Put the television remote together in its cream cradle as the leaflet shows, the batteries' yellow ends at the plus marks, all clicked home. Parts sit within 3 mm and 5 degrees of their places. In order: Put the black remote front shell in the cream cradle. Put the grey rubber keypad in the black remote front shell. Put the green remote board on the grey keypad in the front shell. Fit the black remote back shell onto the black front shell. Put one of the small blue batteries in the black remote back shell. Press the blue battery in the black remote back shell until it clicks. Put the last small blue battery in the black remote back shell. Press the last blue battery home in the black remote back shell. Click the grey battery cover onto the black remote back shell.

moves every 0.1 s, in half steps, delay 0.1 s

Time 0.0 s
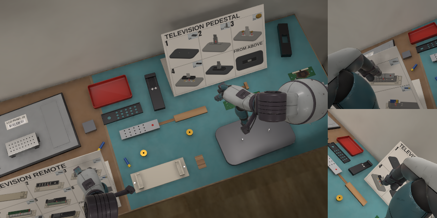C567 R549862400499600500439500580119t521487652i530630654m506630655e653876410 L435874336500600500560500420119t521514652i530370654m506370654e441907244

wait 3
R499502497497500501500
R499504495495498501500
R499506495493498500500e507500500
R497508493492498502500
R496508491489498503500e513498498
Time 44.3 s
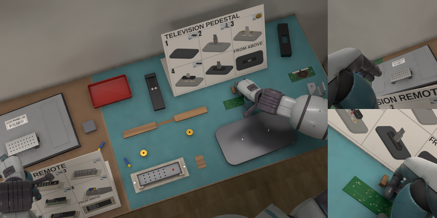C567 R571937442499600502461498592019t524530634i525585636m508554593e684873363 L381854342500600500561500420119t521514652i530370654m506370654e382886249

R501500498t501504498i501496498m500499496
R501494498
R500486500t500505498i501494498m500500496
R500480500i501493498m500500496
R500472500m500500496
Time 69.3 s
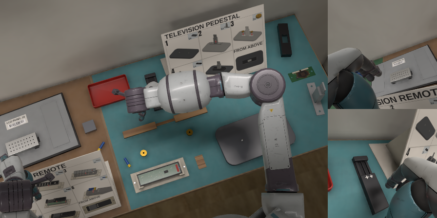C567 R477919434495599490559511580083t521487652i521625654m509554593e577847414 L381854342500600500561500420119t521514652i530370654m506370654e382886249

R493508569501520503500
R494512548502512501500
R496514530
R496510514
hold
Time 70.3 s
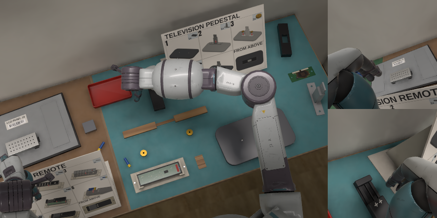C567 R474922451491599491570513570085t521486652i521629653m509554593e572851414 L381854342500600500561500420119t521514652i530370654m506370654e382886249

R496514500503500499500
R496524500
R498530499
R500528500e497506501
R500522500
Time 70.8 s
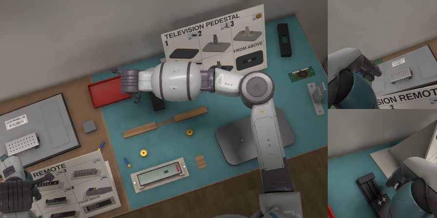C567 R474927451492599492570512570085t521486652i521629653m509554593e571853414 L381854342500600500561500420119t521514652i530370654m506370654e382886249

R497512493
R492506486
R489502479
R487500478
R489500479
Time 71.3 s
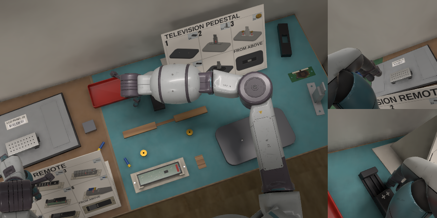C567 R472930449492599492570512570085t521486652i521629653m509554593e569854414 L381854342500600500561500420119t521514652i530370654m506370654e382886249

R489498479
R490500478
R488500477
R487500478
R487500478e488492497
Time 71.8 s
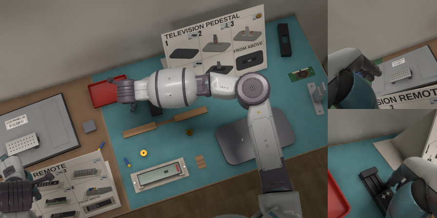C567 R470930443492599492570512570085t521486652i521629653m509554593e567854414 L381854342500600500561500420119t521514652i530370654m506370654e382886249

R492500483
R495500492
R500498500
R502494504
R501482503
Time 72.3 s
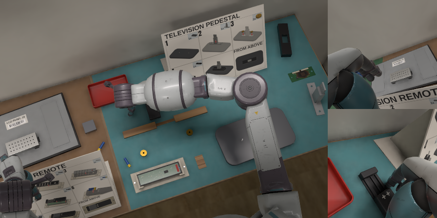C567 R468930439492599492570511570085t521486652i521629653m509554593e565853413 L381854342500600500561500420119t521514652i530370654m506370654e382886249

R498470499
R499470497
R499484497
hold
hold
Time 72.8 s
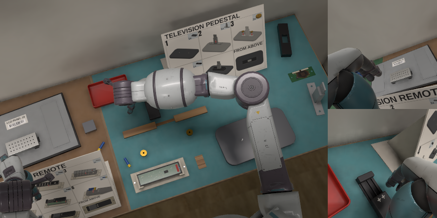C567 R468924439492599492570512570085t521486652i521629653m509554593e566851413 L381854342500600500561500420119t521514652i530370654m506370654e382886249

hold
R509480501500506500500t500503501i500496501
R520464503502516497500t500506502i500493502e502462492 Le500502500
R528476503504532493500t500509501i500491501e484436483
R529502502506548490500t500511501i500493500e467450482
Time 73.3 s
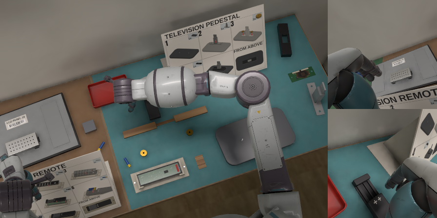C567 R470920440492599493574511566079t521489653i522622655m509554593e566848413 L381854342500600500561500420119t521514652i530370654m506370654e382886249

R521524504506554487500t500511500i500494499e449474483
R510538503505552489500t500510499i500496498e440496487
R503540502503536490500t500509500i500495499e456510492
R503538499501516494500t500509499i500493499e475520499
R502522501t500509495i500491496e488510500
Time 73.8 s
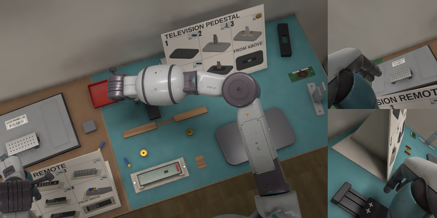C567 R475926441499600500596501529056t522506653i522611655m509554593e555842409 L381854342500600500561500420119t521514652i530370654m506370654e382886249

Rt501511487i500490490e496502500
R501500498500500500500t502510483i502491486
Rt501505489i501496492
Rt501503494i502497492
R498506499t500501498i501498495
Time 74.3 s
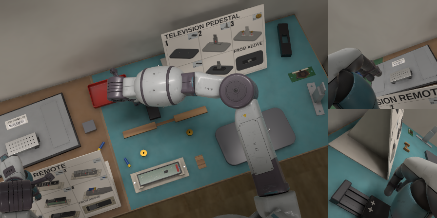C567 R475929441500600501596500527033t523522637i523596641m509554593e554843409 L381854342500600500561500420119t521514652i530370654m506370654e382886249

R498510499
R500510500t500500499
R501510498
hold
R500502500
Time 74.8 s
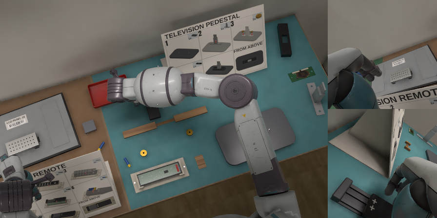C567 R475931440500600500596500527031t524523635i524594636m509554593e554844409 L381854342500600500561500420119t521514652i530370654m506370654e382886249

hold
hold
R500502500497498501500
R500504500
R502512501
R500518500t500500499i500499499
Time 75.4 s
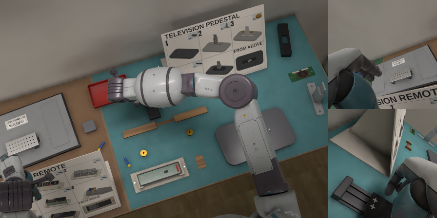C567 R475932440500600499596500528031t524523635i524594636m509554593e554845409 L381854342500600500561500420119t521514652i530370654m506370654e382886249

R500520500
R500516500
R500510500
hold
hold
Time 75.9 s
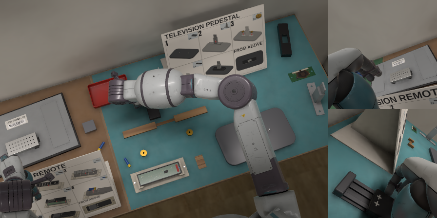C567 R475936440500600499596500528030t524523634i524593636m509554593e553847410 L381854342500600500561500420119t521514652i530370654m506370654e382886249

Rt500502500i500499500
Rt501505500i501495500
Rt500508500i501492500
Rt501500500i500499499
Rt500502499i500497498m500500499
Rt500506498i501493497m500499496
Rt501510498i502490497
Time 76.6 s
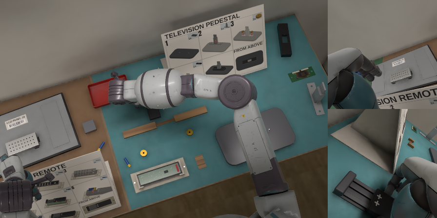C567 R475936440500600499596500528027t524525634i525590635m509554592e553847410 L381854342500600500561500420119t521514652i530370654m506370654e382886249

Rt501509498m500500496
Rt501511497i502489497m500500496
R500496500m500500496
R500492500m500500496
R500488500m500500496
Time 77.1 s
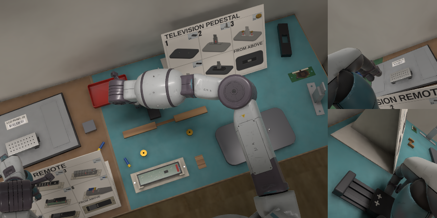C567 R475936440500600499596500528025t524526633i525589635m509554586e554847410 L381854342500600500561500420119t521514652i530370654m506370654e382886249

R500486500
R500480500m500500497
R500474500
R500482500m500501498
hold
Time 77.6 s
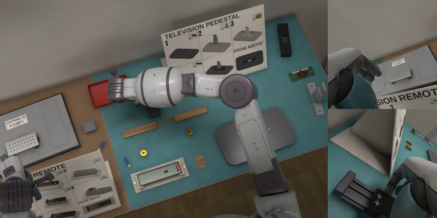C567 R475931440500600499596500528025t524527633i525589635m509554581e554845410 L381854342500600500561500420119t521514652i530370654m506370654e382886249

R500500500m500502498
hold
R501494498
R501470491500492500500e508474495
R503446476500482500500e520458494
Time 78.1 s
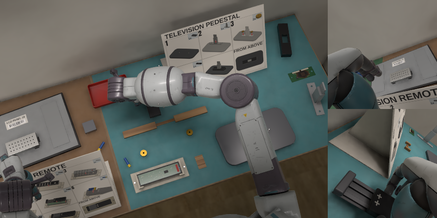C567 R475929440500600499596500529026t524527633i525589635m509556578e555845410 L381854342500600500561500420119t521514652i530370654m506370654e382886249

R509446447500466500500e538452495
R514464419500450500500e549456497
R514480403500442500500e549462497
R515490399498442499500e546470498
R514494401498442499500e539478498
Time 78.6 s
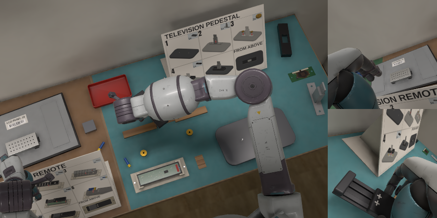C567 R478919421500600500576500565026t524527633i525589635m509556578e565833408 L381854342500600500560500420119t521514652i530370654m506370654e382886249

R514498401498442499500e539478498
R515500399497442501500e533482496
R516500400497442501500e528486496
R515500402498442499500e525486497
R514500401498442499500e521486496
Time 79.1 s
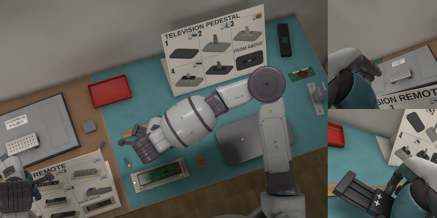C567 R483919394501600500530500596026t524527633i525589635m509556578e574827407 L381854342500600500561500420119t521514652i530370654m506370654e382886249

R514504401497442501500e522514506
R514508403497444501500e519534514
R513516417498450499500e509530512
R509522431498458499500e502520508
R505528456497474501500e499518506
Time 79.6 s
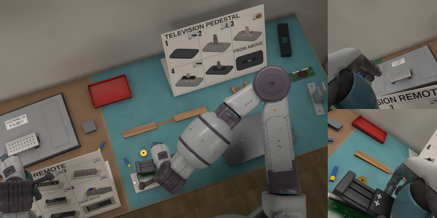C567 R487921369502600501478499598026t524527633i525589635m509556578e577830409 L381854342500600500560500420119t521514652i530370654m506370654e382886249

R501530482497490501500e496520507
R499522497497498501500e498510503
R500514500e497506501
Re501506503
hold
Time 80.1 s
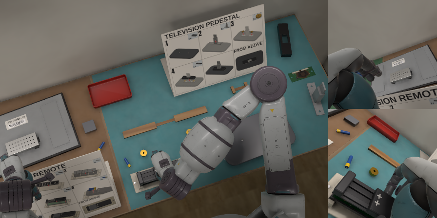C567 R487927364502600500470500595026t524527633i525589635m509556578e576833410 L381854342500600500561500420119t521514652i530370654m506370654e382886249

hold
hold
R499510502
R499518502
R499516502
